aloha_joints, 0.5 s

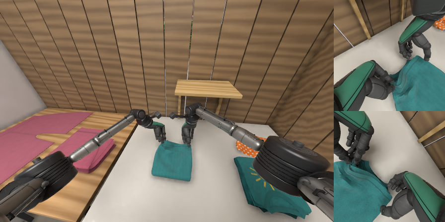R joints 78 6 -77 46 68 -78 23, 584 -25 847, -48 -13 -87, 84 24 -49, 52, tips 15 13 124, 21 80 125, 4 80 126, -13 81 122, -27 83 109. L joints 56 33 -50 75 72 -67 17, 573 109 857, -34 -33 -88, -91 34 23, 0, tips 15 -39 124, 22 -51 126, 5 -47 123, -13 -47 122, -28 -49 109. Torso joints 267. Base. Camera 136 14 1342, 83 13 -54, 15 -99 -1
[0.973, 0.571, -0.866, 1.313, 1.251, -1.166, 0.292, 0.00, 0.015, -0.039, 0.124, 0.022, -0.051, 0.126, 0.005, -0.047, 0.123, -0.013, -0.047, 0.122, -0.028, -0.049, 0.109, 1.368, 0.102, -1.352, 0.795, 1.183, -1.365, 0.408, 0.54, 0.015, 0.013, 0.124, 0.021, 0.080, 0.125, 0.004, 0.080, 0.126, -0.013, 0.081, 0.122, -0.027, 0.083, 0.109, 0.267, 0.000, 0.000, 0.000]

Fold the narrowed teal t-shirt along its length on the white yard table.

[0.952, 0.544, -0.866, 1.258, 1.254, -1.126, 0.249, 0.00, 0.020, -0.076, 0.103, 0.018, -0.026, 0.114, 0.005, -0.041, 0.120, -0.012, -0.047, 0.122, -0.028, -0.049, 0.109, 1.333, 0.142, -1.359, 0.877, 1.141, -1.364, 0.593, 0.54, 0.015, 0.013, 0.124, 0.021, 0.080, 0.125, 0.004, 0.081, 0.126, -0.013, 0.081, 0.122, -0.027, 0.083, 0.109, 0.267, 0.000, 0.000, 0.000]
